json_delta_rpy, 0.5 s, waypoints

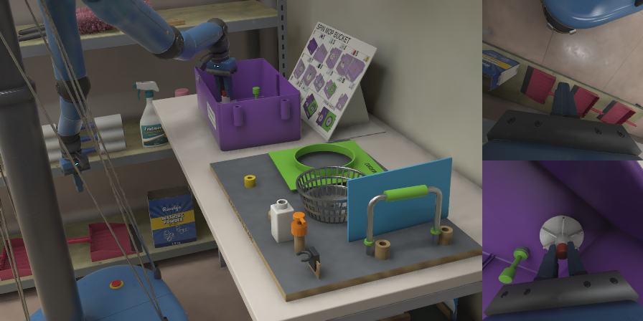R 574 177 866, 11 6 -99, -50 87 0, 21. L 71 430 533, 0 1 -100, -100 -3 0, 0. Base. Camera -234 -1513 1487, 41 81 -43, 88 -47 -6

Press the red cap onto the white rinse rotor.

{"right": {"position": {"x": -1.0, "y": -0.8, "z": -0.3}, "rotation": {"roll": -0.2, "pitch": 0.6, "yaw": 0.3}, "grip": 0.00}, "left": {"position": {"x": 1.4, "y": 0.6, "z": -0.5}, "rotation": {"roll": -0.1, "pitch": 0.2, "yaw": 0.0}}, "base": {"forward": 0.3, "left": 0.3, "turn_left": 0.1}}
